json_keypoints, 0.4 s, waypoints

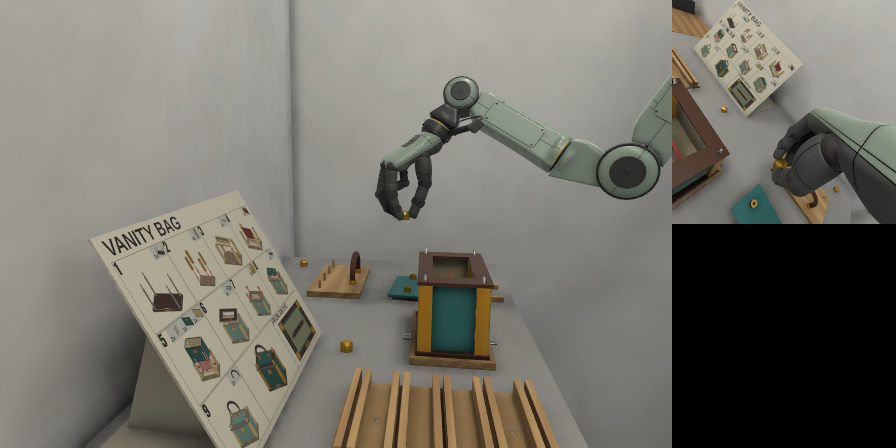R 675 -13 204, 0 0 -100, 88 48 0, 12, tips 20 40 148, 31 71 150, 8 72 149, -13 51 67. Base. Camera 494 1039 373, 30 -94 -18, -95 -30 -1
{"arm": {"points": [674.4, -12.7, 324.1, 660.6, -20.7, 204.1, 688.9, -5.3, 204.2], "thumb": [19.5, 40.3, 148.2], "index": [31.1, 71.1, 150.0], "middle": [8.1, 71.9, 149.3], "ring": [-13.4, 51.3, 67.4]}, "base": [0.0, 0.0, 0.000]}

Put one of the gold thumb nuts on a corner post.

{"arm": {"points": [674.9, -13.8, 323.9, 666.2, -18.8, 203.8, 684.2, -9.0, 203.9], "thumb": [22.0, 56.3, 143.1], "index": [29.1, 62.3, 147.1], "middle": [7.7, 64.3, 146.3], "ring": [-13.3, 50.5, 68.0]}, "base": [-92.9, -3.4, 0.077]}
